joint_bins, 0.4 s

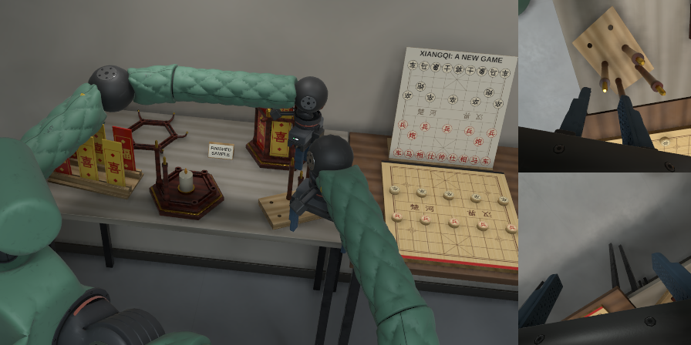R joints 151 79 -121 128 -64 106 -131, 499 -435 299, 0 0 -100, 0 100 0, 110. L joints 104 2 -92 70 104 -93 -22, 821 -236 204, 0 0 -100, 100 0 0, 34. Torso joints 462. Base. Camera -433 -790 1256, 68 37 -63, 51 -86 4

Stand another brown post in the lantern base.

128 128 128 128 128 128 128 255 126 127 126 128 127 129 128 79 128 128 128 128
